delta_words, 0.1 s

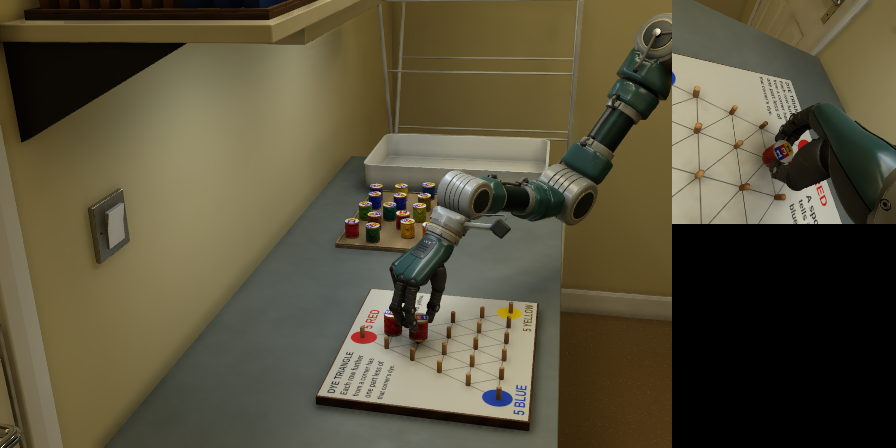R 118 645 1191, -4 100 -3, -80 -5 -60, 25, tips 15 27 124, 24 67 125, 6 67 125, -10 43 56, -22 41 51. Base. Camera 708, -1 37 93, 100 4 0

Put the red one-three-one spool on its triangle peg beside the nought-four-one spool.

R left 1 down 10 tipaway 0 close 15t501512497i499494499m500494498r500499500l500500500 B500500500
